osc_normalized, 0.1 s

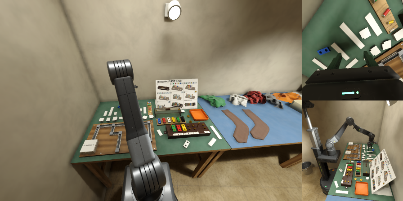R 660 129 103, 0 0 -100, -58 -81 1, 69. Base. Camera -81 -5 704, 79 -6 -61, -7 -100 0

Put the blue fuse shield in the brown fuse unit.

[0.079, 0.131, -0.002, 0.001, 0.001, 0.073, -0.26, 0.000, 0.000, 0.000]
